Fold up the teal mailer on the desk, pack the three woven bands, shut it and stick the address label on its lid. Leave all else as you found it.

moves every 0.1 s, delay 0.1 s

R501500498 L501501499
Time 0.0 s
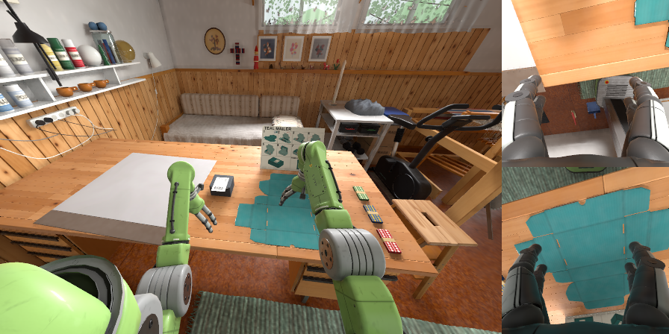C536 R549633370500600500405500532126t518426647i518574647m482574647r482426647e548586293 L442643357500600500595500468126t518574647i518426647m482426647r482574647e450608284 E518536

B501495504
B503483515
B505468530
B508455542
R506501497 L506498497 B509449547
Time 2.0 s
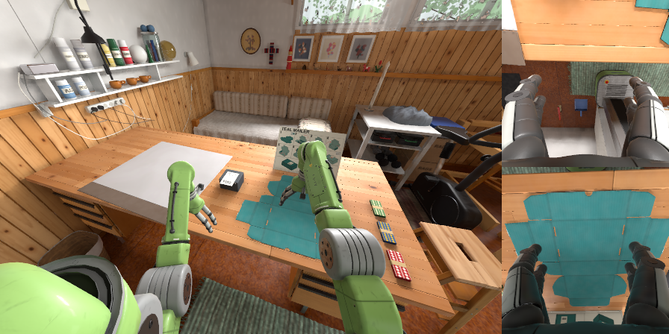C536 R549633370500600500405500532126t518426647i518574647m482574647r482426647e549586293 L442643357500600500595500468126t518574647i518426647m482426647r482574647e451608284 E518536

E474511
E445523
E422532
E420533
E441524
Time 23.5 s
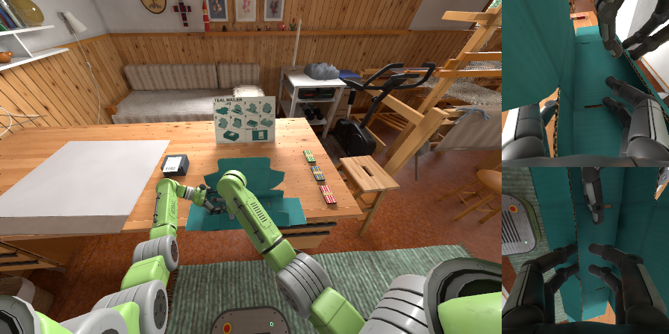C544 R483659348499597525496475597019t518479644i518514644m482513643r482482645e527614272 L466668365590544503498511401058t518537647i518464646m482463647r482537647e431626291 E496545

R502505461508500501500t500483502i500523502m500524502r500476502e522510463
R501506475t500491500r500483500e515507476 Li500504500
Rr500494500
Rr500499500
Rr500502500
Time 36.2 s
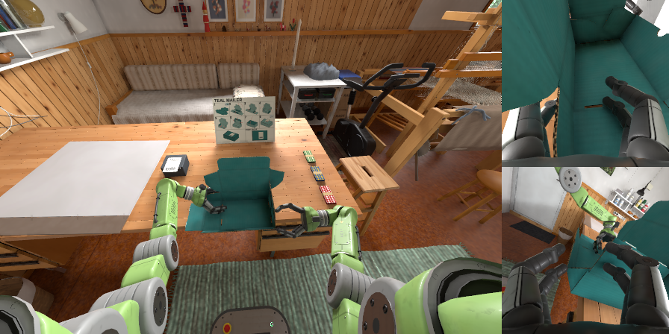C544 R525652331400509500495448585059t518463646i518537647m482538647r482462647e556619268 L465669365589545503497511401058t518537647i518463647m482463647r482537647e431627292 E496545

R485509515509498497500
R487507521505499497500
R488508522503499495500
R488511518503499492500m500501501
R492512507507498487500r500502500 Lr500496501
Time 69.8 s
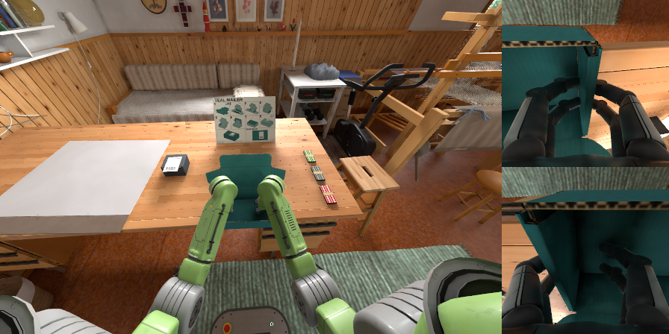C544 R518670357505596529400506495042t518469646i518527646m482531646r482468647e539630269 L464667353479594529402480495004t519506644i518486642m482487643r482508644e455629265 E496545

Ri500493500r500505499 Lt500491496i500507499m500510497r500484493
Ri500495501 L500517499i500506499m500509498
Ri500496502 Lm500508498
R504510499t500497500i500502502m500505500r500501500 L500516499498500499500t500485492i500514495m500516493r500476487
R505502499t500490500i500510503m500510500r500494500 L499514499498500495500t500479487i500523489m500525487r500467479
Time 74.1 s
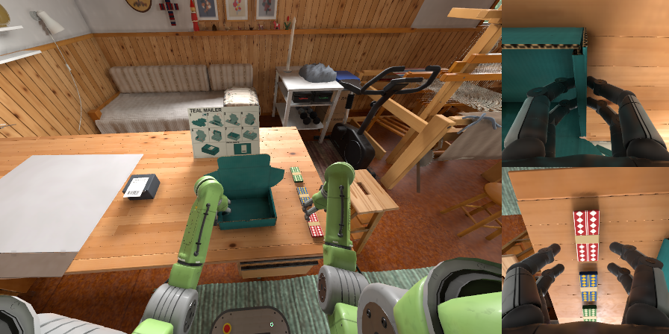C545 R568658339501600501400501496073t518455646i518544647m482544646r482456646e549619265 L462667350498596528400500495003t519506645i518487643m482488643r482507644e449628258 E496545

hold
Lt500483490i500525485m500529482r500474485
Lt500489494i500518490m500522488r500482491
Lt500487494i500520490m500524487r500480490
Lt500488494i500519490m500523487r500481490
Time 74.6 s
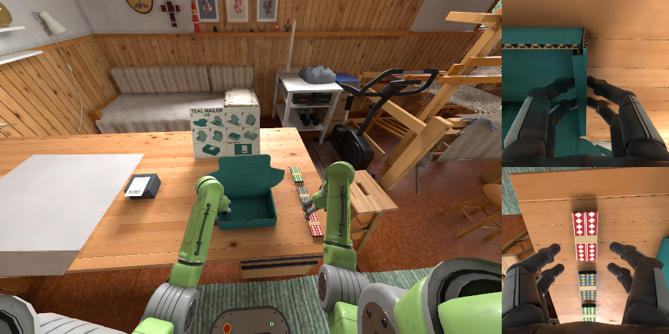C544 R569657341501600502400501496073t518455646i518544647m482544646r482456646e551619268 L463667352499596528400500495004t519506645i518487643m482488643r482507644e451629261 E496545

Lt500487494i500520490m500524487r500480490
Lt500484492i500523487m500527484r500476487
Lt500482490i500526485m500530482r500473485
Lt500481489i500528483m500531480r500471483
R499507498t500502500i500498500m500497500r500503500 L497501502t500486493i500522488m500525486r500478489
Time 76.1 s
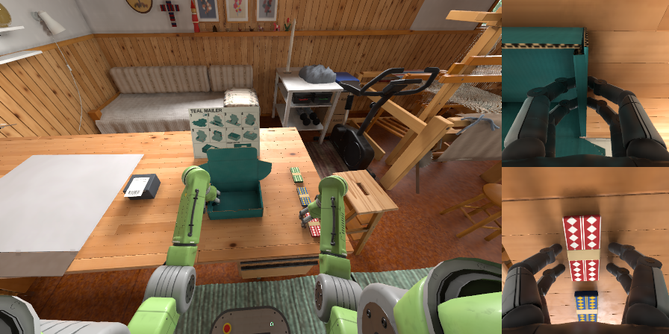C544 R567672339500600502400500496068t518458646i518542647m482542646r482458646e550627264 L449667364499596528400500496003t519506645i518487643m482488643r482507644e448626271 E496545

L496509502
Rt500502500i500498500m500497500r500502500 L499511500500500500500
Rt500508500i500492500m500492500r500508500
Rt500512500i500488500m500488500r500512500
Rt500512500i500488500m500488500r500512500
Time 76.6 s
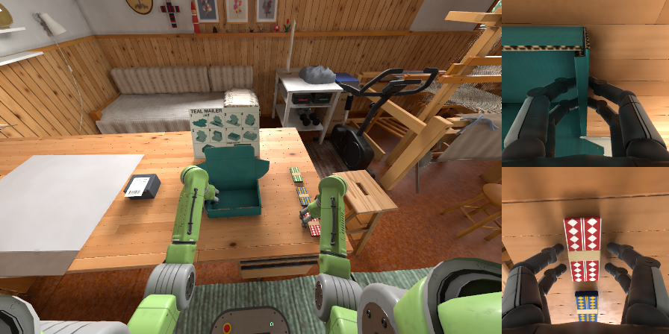C544 R567672340500600502400500496059t518463647i518538647m482538646r482462647e549627266 L448667366499596529400500497003t519506645i518487642m482488643r482507644e447626274 E496545

R499501501t500512500i500488500m500488500r500512500 Lt499479487i500524487m500527485r500469479
Rt500501500i500499500m500499500r500504500
Rt500509497i500485496m500486496r500513496
Rt500519493i500470489m500471490r500528490 L499510499t500481488i500526487m500529484r500471482
R499499501t500528489i500460482m500461483r500538483
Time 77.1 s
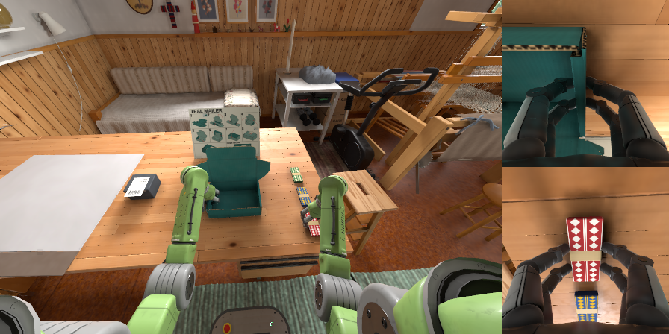C544 R567672340500600502400500496043t518471646i518530647m482530646r482471646e549627266 L448667366499596529400500497003t518505644i518486642m482487643r482506643e447626274 E496545

R499486501t500526490i500462484m500463485
R499472500i500465485m500466486r500535485
R499476500
hold
hold
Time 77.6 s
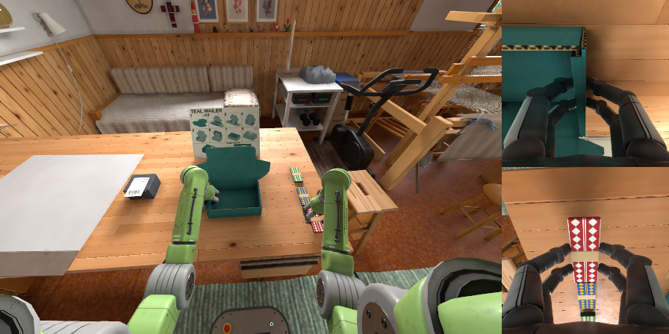C544 R567663340500600502400500496037t518473645i518526645m482526645r482473645e550623266 L448667366499596529400500497003t519505644i518486642m482487643r482506643e447626274 E496545

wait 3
R499501501
hold
R499501501
hold
hold
R482488514
R464475527
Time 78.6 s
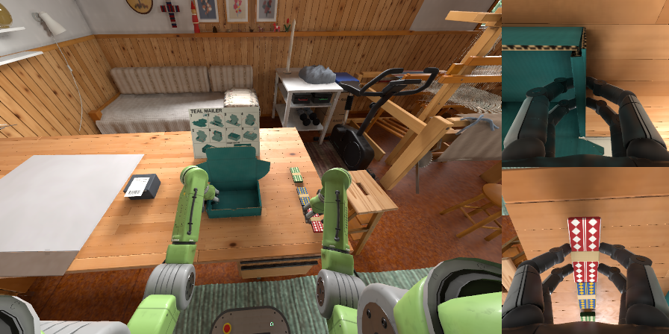C544 R567663340500600502400500496037t518473645i518526645m482526645r482473645e550622267 L448667366499596529400500497003t519505644i518486642m482487643r482506643e447626273 E496545

R456470532
R455473532 Lt500481489i500527486m500530483r500472483
R453480534
R451488536500499500500
R450493537
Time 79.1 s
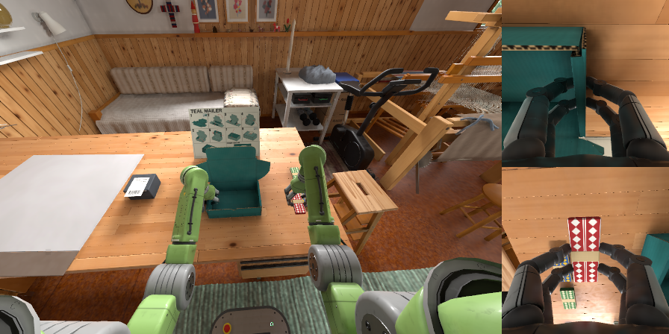C544 R546650356500600501400500496037t518473645i518526645m482526645r482473645e545611281 L448667366499596529400500497003t519505644i518486642m482487643r482506643e447626273 E496545

R448494535501499501500
R446496525
R442498514 Li500525487m500529485r500470481
R439500506
R438502502
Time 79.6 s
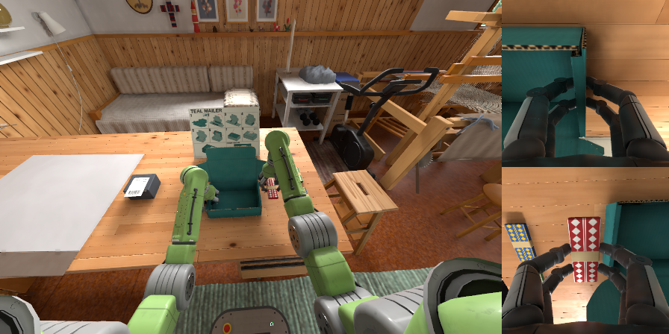C544 R518647370500600501400500495037t518473645i518526645m482526645r482473645e534603297 L448667366499596529400500497003t519505644i518486642m482487643r482506643e447626273 E496545

R439504501
R443507501
R453516500
R465526499
R481535499
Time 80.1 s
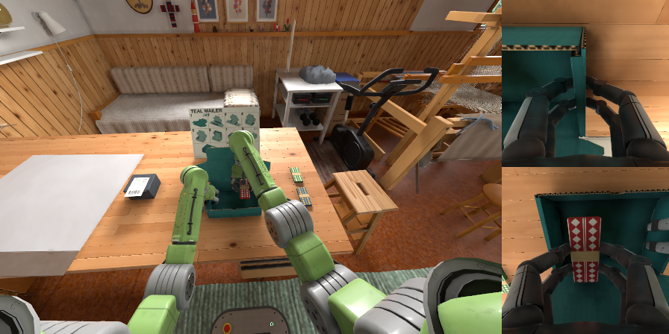C544 R488649371501600501400501495037t518473645i518526645m482526645r482473645e520599301 L448667366499596529400500497003t519505644i518486642m482487643r482506643e447626273 E496545

R494539500
R501539500
R502535501
R502527501
R501518500t500518494i500474491m500474491r500527490
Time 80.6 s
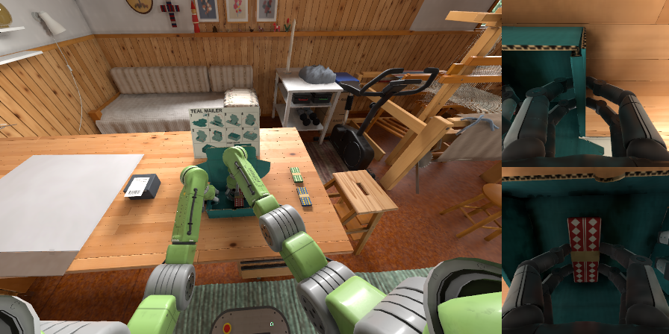C544 R483667371500600501400500495037t518473645i518526645m482526645r482473645e518606301 L448667366499596529400500497003t519505644i518486642m482487643r482506643e447626273 E496545

R500509500t500506499i500491498m500491498r500510498
R500505500t500499500i500501500m500501500r500499500
Rt500499500r500499500
Rt500499500i500501500m500501500r500499500
Rt500499500r500499500
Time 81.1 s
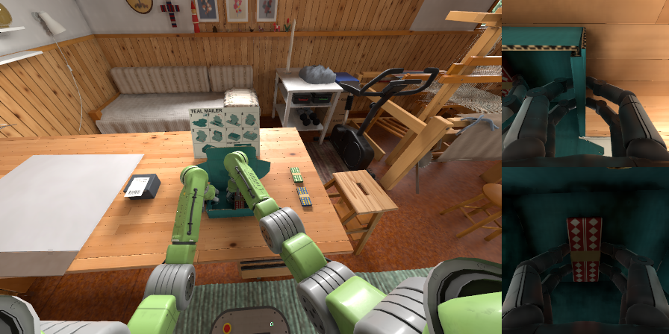C544 R484671371500600502400500495043t518471646i518530646m482530646r482470646e518608301 L448667366499596529400500497003t519505644i518486642m482487643r482506643e447626273 E496545

Rt500495500i500505500m500504500r500495500
Rt500488500i500512500m500512500r500488500
Rt500487500i500513500m500514500r500487500
Rt500493500i500508500m500509500r500492500
Rm500503500r500498500
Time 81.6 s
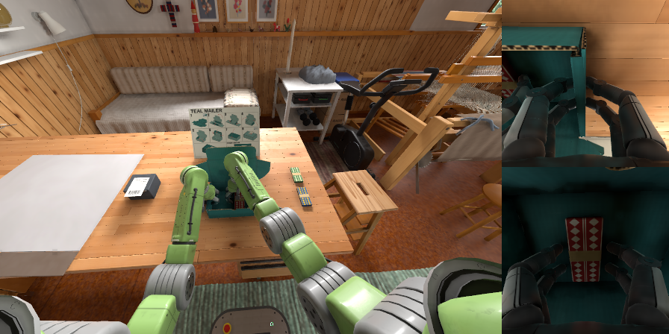C544 R484671371500600502400500495068t518457646i518542646m482542646r482458646e518608301 L448667366499596529400500497003t519505644i518486642m482487643r482506643e447626273 E496545

hold
R500498500
R500479500
R500460500t500499500i500502500m500501500r500498500
R503451501e500480503
R510455501
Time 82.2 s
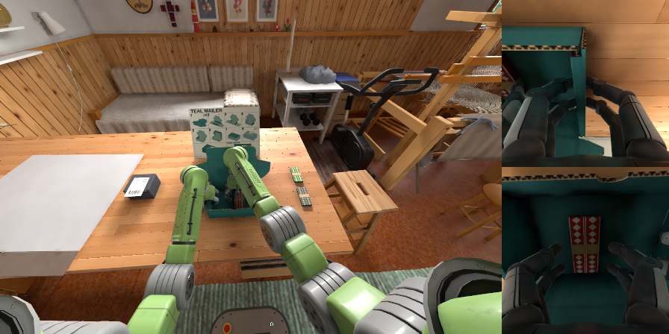C544 R484663371500600502400500495070t518457646i518543646m482543646r482457646e518605300 L448667366499596529400500497003t519505644i518486642m482487643r482506643e447626273 E496545

R530469503
R552485504
R563495504
R565500504
R565501505
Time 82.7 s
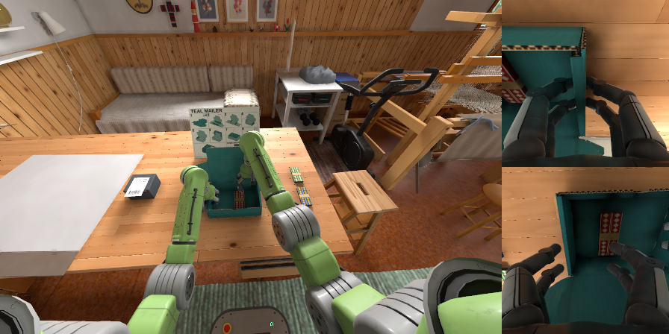C544 R502648372499600502400500495072t518456646i518544646m482544646r482456646e527602299 L448667366499596529400500497003t519505644i518486642m482487643r482506643e447626273 E496545

R565502504
R563504502502500499500
R563508500504500499500e526516491 Le500500500
R562511497506501500500
R562514496507501500500
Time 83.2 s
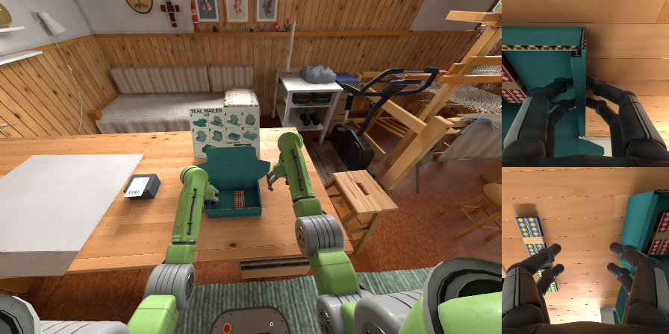C544 R536649373499600505400500494072t518456646i518544646m482544646r482456646e542607295 L448667366499596529400500497003t519505644i518486642m482487643r482506643e447626273 E496545

R562515495508501499500
R557514495507501499500
R535509497
R512504500502500499500
R500502501501500499500
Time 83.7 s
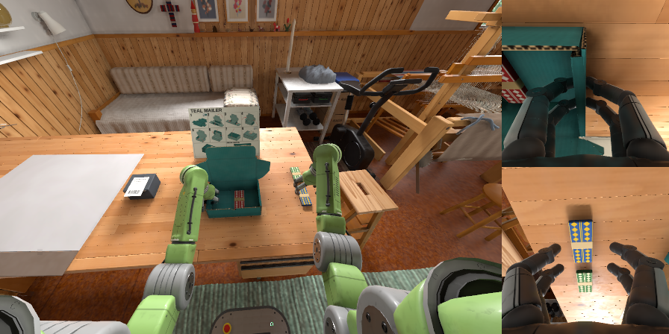C544 R564655371499599516400499496072t518456646i518544646m482544646r482456646e552616288 L448667366499596529400500497003t519505644i518486642m482487643r482506643e447626273 E496545

R498501500
hold
hold
R498515505t500503500i500496500m500496500r500504500
R497529510t500507500i500490500m500490500r500509500
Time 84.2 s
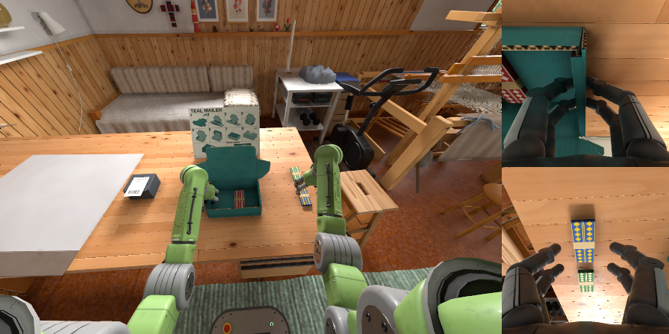C544 R565655371499599517400500496072t518456646i518544646m482544646r482456646e552616288 L448667366499596529400500497003t519505644i518486642m482487643r482506643e447626273 E496545

R498532510t500502500i500497500m500496500r500503500
R498526507t500498500i500502500m500502500r500498500
R498522503
R499517501
R499510500
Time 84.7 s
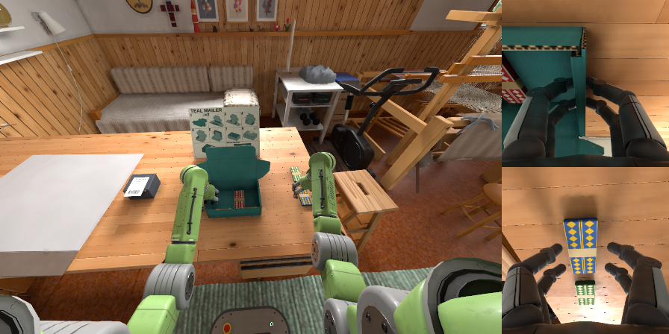C544 R564668375499599517400500496067t518458646i518541646m482541646r482459646e552620290 L448667366499596529400500497003t519505644i518486642m482487643r482506643e447626273 E496545

hold
R499502500
Rt500503500i500497500m500497500r500503500
Rt500509500i500491500m500491500r500509500
Rt500512500i500488500m500488500r500512500
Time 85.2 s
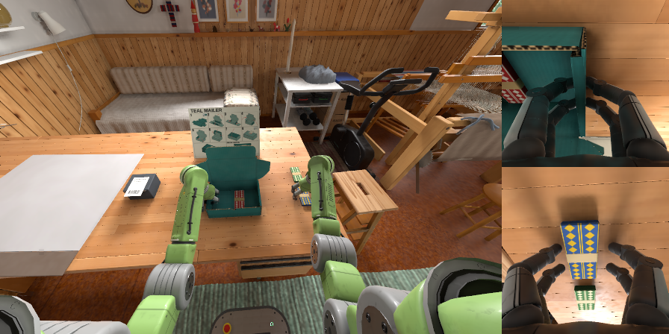C544 R564671375499599517400500496068t518458646i518542646m482541646r482458646e552621289 L448667366499596529400500497003t519505644i518486642m482487643r482506643e447626273 E496545

Rt500512500i500488500m500488500r500512500
Rt500511500i500488500m500489500r500512500
Rt500501500i500499500m500500501r500501500
Rt500510497i500484496m500486496r500514496
R499501500t500520493i500470489m500471489r500528489
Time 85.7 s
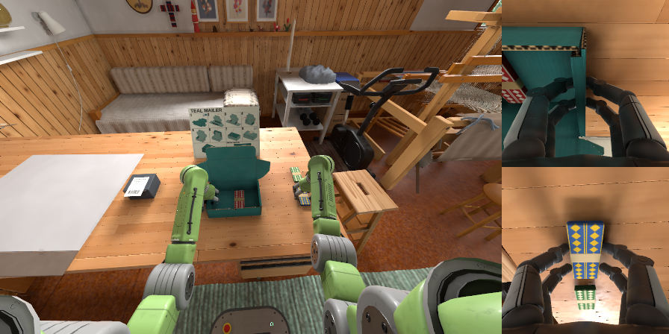C544 R564671375500599517400500496046t518470647i518532647m482530647r482470647e552621289 L448667366499596529400500497003t519505644i518486642m482487643r482506643e447626273 E496545

R499498500t500527490i500461483m500462484r500538484
R499484500t500526490m500465485r500535485
R499473500t500528489i500462483m500468487r500532487
R500477500i500463484r500532486
R500492500
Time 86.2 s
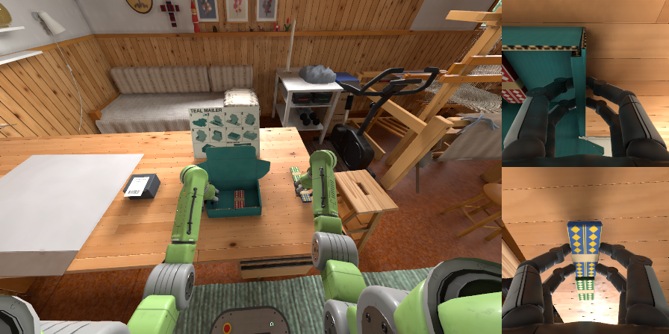C544 R564663375500598518400500496037t518473645i518527645m482523645r482477645e552619290 L448667366499596529400500497003t519505644i518486642m482487643r482506643e447626273 E496545

hold
hold
R480485497
R461470493
R450467491
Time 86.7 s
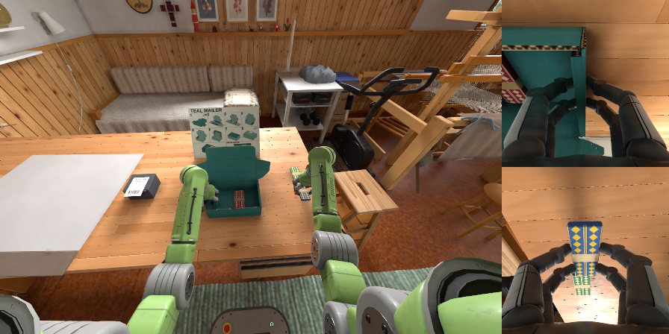C544 R559658374499598518400500496037t518474645i518527646m482523645r482477645e551617289 L447667366499596529400500497003t519505644i518486642m482487643r482506643e446626273 E496545

R447474490
R444481490499499501500
R442488490e480493498 Le500500500
R440494492499499500500
R439496495
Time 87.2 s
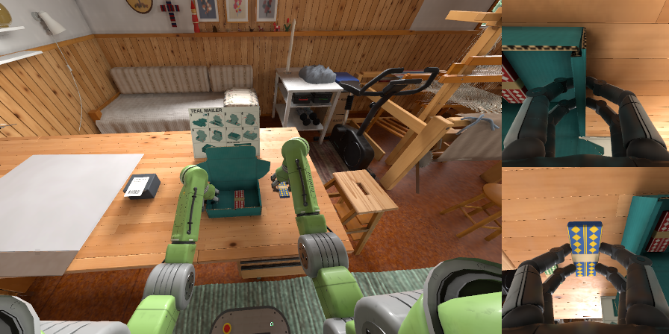C544 R531646369499598517400500495037t518474645i518527646m482523645r482477645e541612287 L448666366499596529400500497003t519505644i518486642m482487643r482506643e447625273 E496545

R439498498
R439500500500499501500
R439501501
R441503501
R449510500
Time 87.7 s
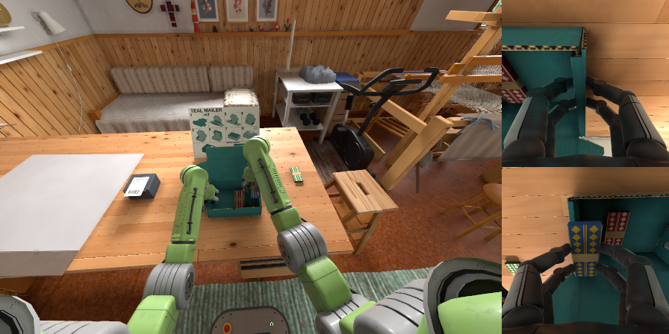C544 R499645369500599517400501494037t518474645i518527646m482523645r482477645e529608290 L448666366499596529400500497003t519505644i518486642m482487643r482506643e447625273 E496545

R459520499
R474529499 Lm500530484r500471482
R486534499
R495535500m500468485r500531486
R499531500
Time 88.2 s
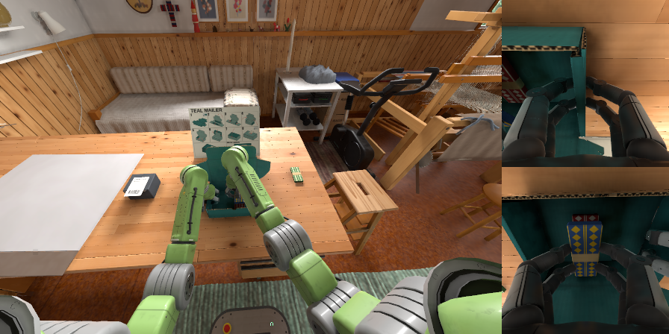C544 R484658369500599517400501494037t518474645i518527646m482523645r482477645e520609292 L448666366499596529400500497003t519505644i518486642m482487643r482506643e447625273 E496545

R501524500
R501517500t500520493i500471489m500475490r500524491
R501509500t500507499i500489498m500491498r500508498
Rt500499500i500501500m500501500r500499500
Ri500501500
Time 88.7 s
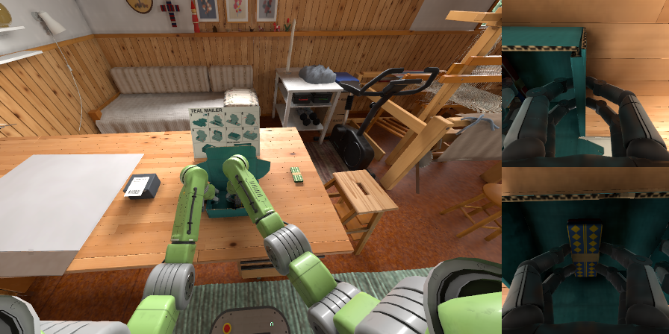C544 R484666369499598518400500494039t518472646i518528646m482523645r482477645e521614291 L448666366499596529400500497003t519505644i518486642m482487643r482506643e447625273 E496545

Rt500499499i500501499m500503500r500498500
Rt500499499i500500499m500503500r500497500
R500503500t500496500i500504500m500509501r500491501
Rt500489500i500510500m500519501r500481501
Rt500487500i500514500m500523501r500477501
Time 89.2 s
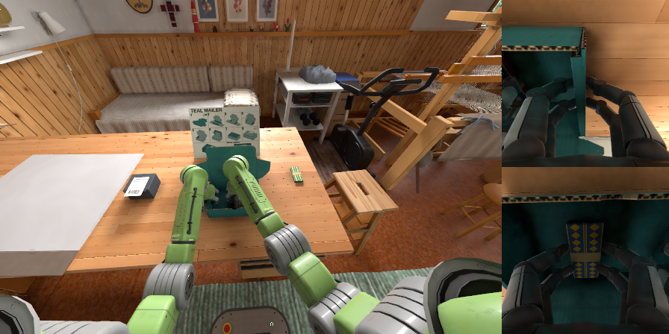C544 R484666369499598518400500494050t518467646i518533646m482527645r482472645e521614291 L448666366499596529400500497003t519505644i518486642m482487643r482506643e447625273 E496545

Rt500492501i500508500m500516501r500485501
Rm500504500r500496500
Rm500498500r500502500
R500497500t500501500m500497500r500503500
R500478500
